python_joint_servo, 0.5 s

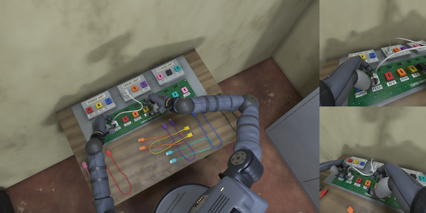R joints 38 60 -35 124 45 -68 87, 543 -226 155, 24 51 -83, 91 -41 0, 13, tips 15 27 124, 16 67 126, 7 44 74, -10 40 66, -21 39 60. L joints 58 6 -54 59 66 -50 22, 654 -103 56, -20 -54 -82, -92 39 -3, 3, tips 15 -34 124, 16 -59 125, 7 -45 63, -10 -43 56, -22 -41 51. Torso joints 664. Base. Camera 230 141 1489, 19 -29 -94, -79 -61 3
right.servo_j([0.663, 1.055, -0.615, 2.165, 0.779, -1.194, 1.511])
right.gripper.move(0.013)
right.move_thumb(0.015, 0.027, 0.124)
right.move_index(0.016, 0.067, 0.126)
right.move_middle(0.007, 0.044, 0.074)
right.move_ring(-0.010, 0.040, 0.066)
right.move_little(-0.021, 0.039, 0.060)
left.servo_j([1.018, 0.103, -0.948, 1.031, 1.159, -0.867, 0.388])
left.gripper.move(0.003)
left.move_thumb(0.015, -0.034, 0.124)
left.move_index(0.016, -0.059, 0.125)
left.move_middle(0.007, -0.045, 0.063)
left.move_ring(-0.010, -0.043, 0.056)
left.move_little(-0.022, -0.041, 0.051)
torso.move(0.664)
base.move(0.000, 0.000, 0.000)

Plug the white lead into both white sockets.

right.servo_j([0.664, 1.053, -0.616, 2.162, 0.779, -1.193, 1.509])
right.move_middle(0.006, 0.044, 0.074)
right.move_little(-0.021, 0.039, 0.059)
left.servo_j([1.010, 0.096, -0.946, 1.007, 1.171, -0.861, 0.357])
left.gripper.move(0.000)
left.move_thumb(0.020, -0.068, 0.108)
left.move_index(0.023, -0.026, 0.107)
left.move_ring(-0.010, -0.044, 0.055)
left.move_little(-0.021, -0.041, 0.051)
